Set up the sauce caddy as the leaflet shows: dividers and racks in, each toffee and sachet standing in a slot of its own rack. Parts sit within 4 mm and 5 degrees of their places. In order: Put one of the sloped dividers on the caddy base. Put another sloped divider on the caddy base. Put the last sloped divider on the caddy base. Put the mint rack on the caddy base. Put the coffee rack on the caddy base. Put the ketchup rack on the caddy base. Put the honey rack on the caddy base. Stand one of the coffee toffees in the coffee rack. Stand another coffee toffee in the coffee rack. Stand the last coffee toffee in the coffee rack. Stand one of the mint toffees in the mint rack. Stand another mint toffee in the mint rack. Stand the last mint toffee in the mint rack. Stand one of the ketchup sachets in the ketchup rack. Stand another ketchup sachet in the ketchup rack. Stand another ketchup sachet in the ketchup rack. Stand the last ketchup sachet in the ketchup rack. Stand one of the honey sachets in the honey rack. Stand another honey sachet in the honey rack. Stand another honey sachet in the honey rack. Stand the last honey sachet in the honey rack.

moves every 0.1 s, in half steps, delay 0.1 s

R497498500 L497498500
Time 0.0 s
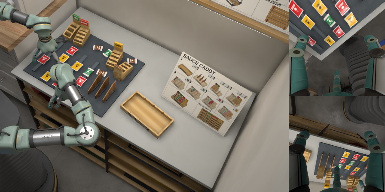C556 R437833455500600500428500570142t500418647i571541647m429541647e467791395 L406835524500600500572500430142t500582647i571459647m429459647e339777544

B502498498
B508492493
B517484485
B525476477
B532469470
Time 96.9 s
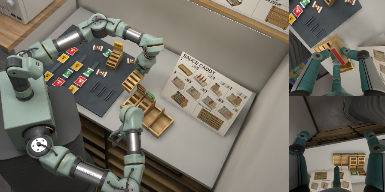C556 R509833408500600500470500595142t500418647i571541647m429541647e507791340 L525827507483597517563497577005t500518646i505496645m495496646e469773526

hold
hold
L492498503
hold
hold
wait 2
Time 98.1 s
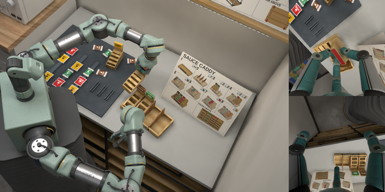C556 R513832403501600499471501596142t500418647i571541647m429541647e512791331 L529827503484597517564497577005t500518646i506496645m495496646e478774518

B527450488
B526452488
B522460490
B516472493
B508486496
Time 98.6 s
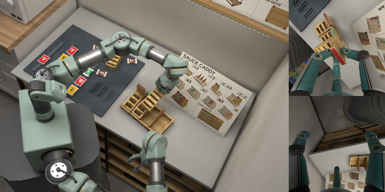C556 R533834377499600501475499597142t500418647i571541647m429541647e527791310 L553828476484597519567497574005t500518646i505496645m495496646e499773499

hold
hold
hold
hold
hold
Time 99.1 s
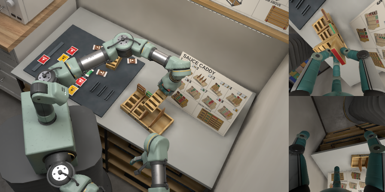C556 R533832377500600500475500597142t500418647i571541647m429541647e527791309 L553827476485597518567497574005t500518646i505496645m495496646e500774497

hold
hold
hold
L492512503501500502500
L494532499502502503500
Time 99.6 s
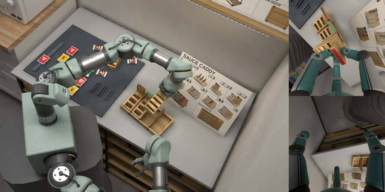C556 R534833376500600500475500597142t500418647i571541647m429541647e527791309 L554828475484597518568497574005t500518646i505496645m495496646e500774497

L493560498504504505500
L493576498505504506500
L493566498
L494544499504502505500
L494520499
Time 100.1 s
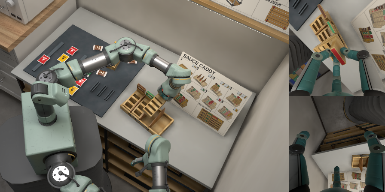C556 R534833376500600500475500597142t500418647i571541647m429541647e527791309 L553839475481596521569497572005t500518646i505496645m495496646e502781496

hold
L496500501500500500500
hold
hold
L497498500
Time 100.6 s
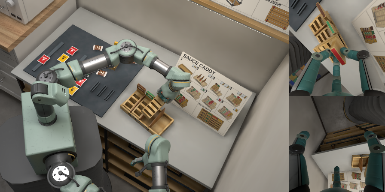C556 R534833376500600500475500597142t500418647i571541647m429541647e527791309 L553841475481596522569497572005t500518646i505496645m495496646e502782496

L497502500
L496510498500502500500
L498520497
L499526498
L499526498
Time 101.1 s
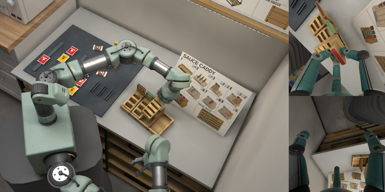C556 R534833376500600500475500597142t500418647i571541647m429541647e527791309 L553843475481596522570497572005t500518646i505496645m495496646e502783496

L502516496499500498500
L505508494
L507502492496500495500
L504502495493500491500
L489504509481500479500
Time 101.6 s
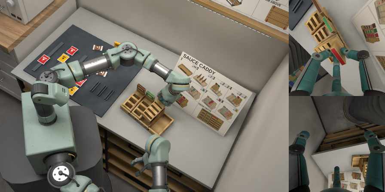C556 R534833376500600500475500597142t500418647i571541647m429541647e527791309 L555847473482596521570497572005t500518646i505496645m495496646e503786496

L472506522474500470500
L468504527474500470500
L473500524480500477500
L484498512487500487500
hold
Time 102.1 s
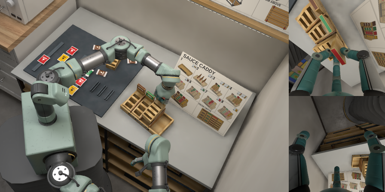C556 R534833377500600500475500597142t500418647i571541647m429541647e527791309 L551848477498600507569496572005t500518646i505496645m495496646e493792512

hold
hold
hold
L496496501
L496498501
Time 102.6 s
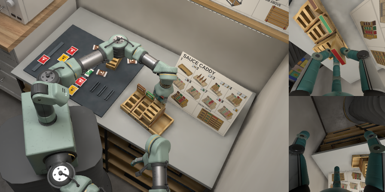C556 R534833376500600500475500597142t500418647i571541647m429541647e527791309 L551849476500600505569496572005t500518646i505496645m495496646e493793513

L494508502
L494520502499498498500
L491538505498498497500
L489550506495498496500
L485548504495498496500
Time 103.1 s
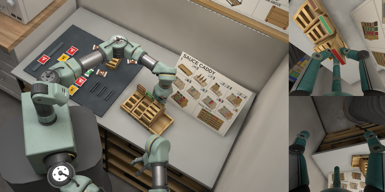C556 R534833376500600500475500597142t500418647i571541647m429541647e527791309 L551852477501600505569496572005t500518646i505496645m495496646e491796515

L487538500495498496500
L491530502493500501500
L498530504491500505500
L503532508491500507500
L505532509492500506500
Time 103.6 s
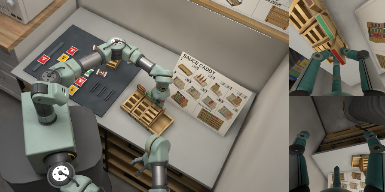C556 R534833376500600500475500597142t500418647i571541647m429541647e527791309 L549860478500600500568499573005t500518646i505496645m495496646e490802516

L503524508494500505500
L501514504497500502500
R497498500 L498506501
hold
hold
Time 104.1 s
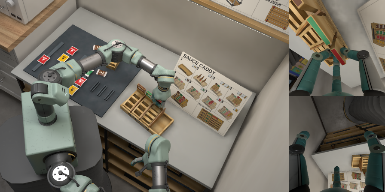C556 R534833376500600500475500597142t500418647i571541647m429541647e527791309 L550864479498600497568503573005t500518646i505496645m495496646e490804516

hold
L496500498t500488495i487508491m514509490
L496498498t500501500i499500500m501500500
Lt500502500i501499500m499499500
L496496498t500502500i502499500m498499500
L496474498t500503499i503499499m497499499
L496450501t500499499i500501499m501501499
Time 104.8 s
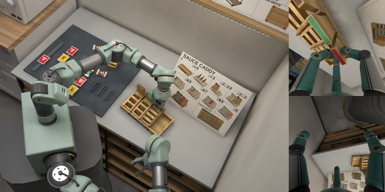C556 R534833376500600500475500597142t500418647i571541647m429541647e527791309 L550864478497600497568504573011t500522646i508494645m493494646e490804516

L492426509t500507500i510494501m489494500
L483420523502498499500i511494501m488494500
L463438557502494499500m488494501e467470539
L441464594502490499500t500500501i506497501e438486563
Re502506503 L421486624500488500500t500497501e411500581
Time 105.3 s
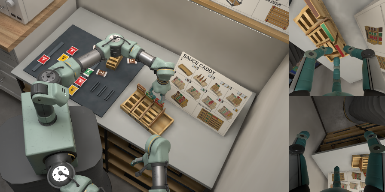C556 R534833376500600500475500597142t500418647i571541647m429541647e527791309 L546852485498600498567503575032t500528646i519488646m481489646e486797521

L411496643500486500500t500496500
L405498649500484500500i501500500
L403500653503484500500
L403500653503484500500i501500500
L403500653503486500500
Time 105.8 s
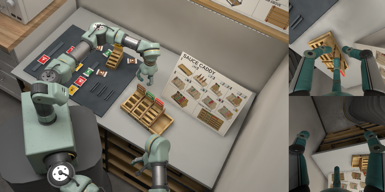C556 R534833377500600500475500597142t500418647i571541647m429541647e527792309 L530852514499600498559502581032t500524647i520488646m480488647e463796538

L404498650502486499500
L404498650502486499500
L402498651502484499500
L403500653503484500500
L403500653503484500500
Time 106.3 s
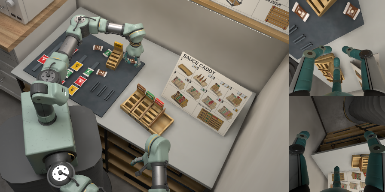C556 R534833377500600500475500597142t500418647i571541647m429541647e527792309 L512852544500600499550501586032t500524647i521488646m480488647e441796546

L404500650503484500500
L407498645502486499500
L415498632502486499500
L433496600
L456496564503494500500
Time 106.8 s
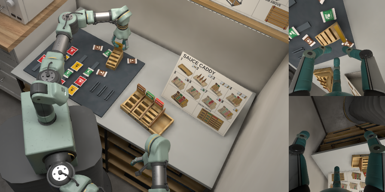C556 R534833377500600500475500597142t500418647i571541647m429541647e527792309 L496853572500600499542501591032t500524647i521488646m480488647e429795548

L476496531
L490496513
hold
L497496500500498500500
hold
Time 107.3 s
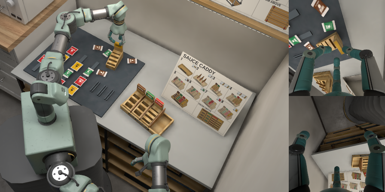C556 R534833377500600500475500597142t500418647i571541647m429541647e527792309 L493853577500600500541500591032t500524647i521488646m480488647e428795548

hold
L499508496
L502522496t500496500i497502500m504503500
L502542496t500495500i496502500
L502554496500500497500t500495500i496503500m505503500
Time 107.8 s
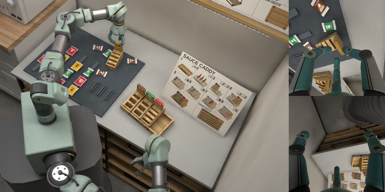C556 R534833377500600500475500597142t500418647i571541647m429541647e527792309 L493855577500600500540500592029t500522647i520489647m481489647e428795548

L502554496t500495500i496503500m505503500
L500544497t500499500i496503500m505503500
L499526496t500500499i496502500m505503500
Lt500501500i495502500m505503500
Li495502500m505503500
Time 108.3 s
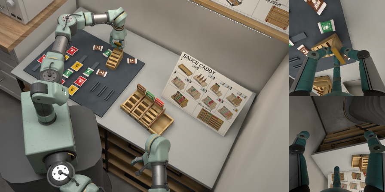C556 R534833377500600500475500597142t500418647i571541647m429541647e527792309 L494864577501600500540500592016t500520647i513492647m489493647e428799548

Li495503500m505503499
Li495503500m506503500
Li495503499m505503499
Li497502499
Lt500489495i490506493m510507492
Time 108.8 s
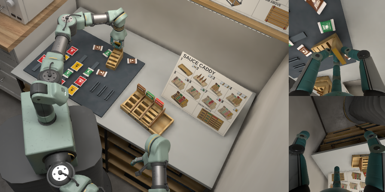C556 R534833377500600500475500597142t500418647i571541647m429541647e527792309 L494864576501600500540500592010t500521647i508495647m494495648e428799548

Lt500481491i480512485m520513484
L499494498t500475486i473516477m527517476
L500484497
L500468497
L500434497t500477488
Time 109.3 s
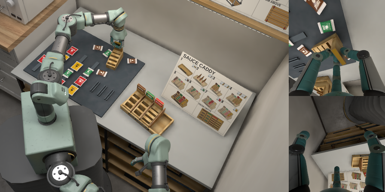C556 R534833377500600500475500597142t500418647i571541647m429541647e527792309 L494863576501600500540500592005t500518646i506496645m495496646e428799548

L499402498
L498376497
L498364494
L503370485
L512386470500502500500
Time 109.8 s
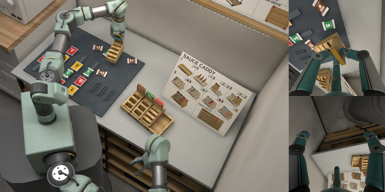C556 R534833377500600500475500597142t500418647i571541647m429541647e527792309 L494842576501600500540499592005t500518646i506496645m495496646e428792548

L526418442500504500500
L540446414500506500500
L553468386501508502500
L562478368501510502500
L567484357500510500500
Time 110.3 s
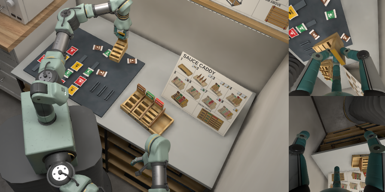C556 R534833377500600500475500597142t500418647i571541647m429541647e527792309 L500832563501600501543499590005t500518646i506496645m495496646e431789548

L567486355500510500500
L567486352500512500500
L567486352500512500500
L567486352499512498500
L567486352499510498500
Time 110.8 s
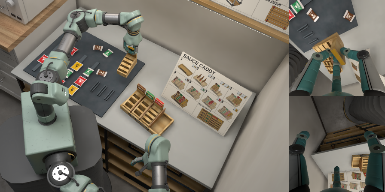C556 R534833377500600500475500597142t500418647i571541647m429541647e527792309 L515829532501600502550498586005t500518646i506496645m495496646e446788545

L567486352500510500500
L569486353500512500500
L569486353500512500500
L567486355500512500500
L567486355500510500500
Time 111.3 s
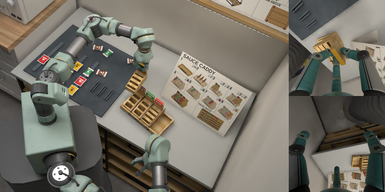C556 R534833377500600500475500597142t500418647i571541647m429541647e527792309 L528827504501600502557498582005t500518646i506496645m495496646e467786535

L571486357500510500500
L580484365499510498500
L593484378499512498500
L608484394499512498500
L617486407500512500500
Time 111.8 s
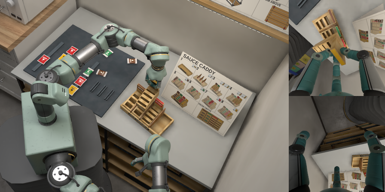C556 R534833376500600500475500597142t500418647i571541647m429541647e527792309 L542825480501600502562498579005t500518646i506496645m495496646e484784522

L614492422500510500500
L601502434502508499500
L573532457500506497500
L545560473
L520582490
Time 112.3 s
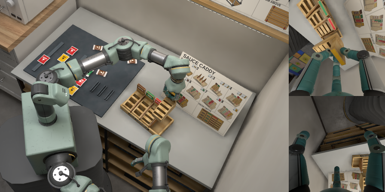C556 R534833376500600500475500597142t500418647i571541647m429541647e527792309 L563828466501600502567498575005t500518646i506496645m495496646e501783499

L508586497
L500564500
L498538501
hold
L496504501
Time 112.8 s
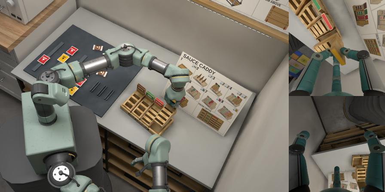C556 R534833376500600500475500597142t500418647i571541647m429541647e527792309 L564841465502600502567497574005t500518646i506496645m495496646e502791499

hold
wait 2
L497496500
hold
hold
L497494500
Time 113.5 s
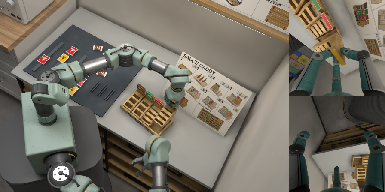C556 R534833376500600500475500597142t500418647i571541647m429541647e527792309 L564841465502600502567497574005t500518646i506496645m495496646e502791499

L497494500
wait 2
L496498501498500501500
L494504502
L492516503497500502500
L492530506
